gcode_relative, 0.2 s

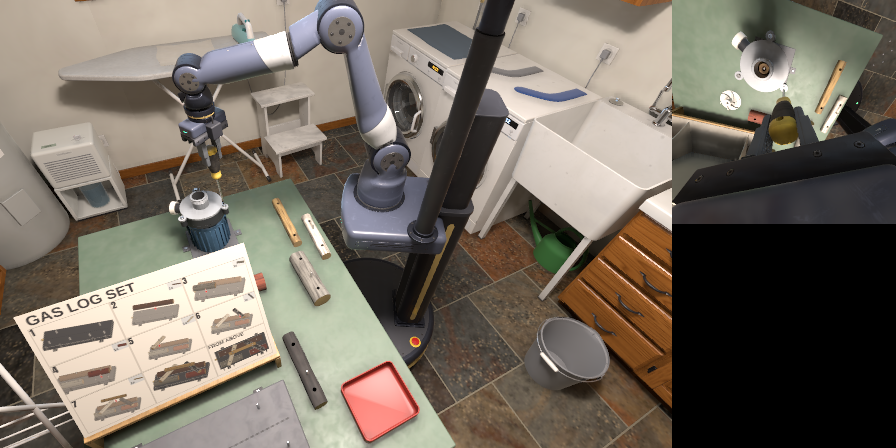R 532 91 1131, 0 1 -100, -48 -88 -1, 31. Base. Camera 197 848 1724, 0 -68 -74, -100 -4 5

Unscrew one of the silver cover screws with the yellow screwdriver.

G91 G1 X-0.1 Y0.6 Z1.6 A-0.1 B0.5 C-23.0 S21.6
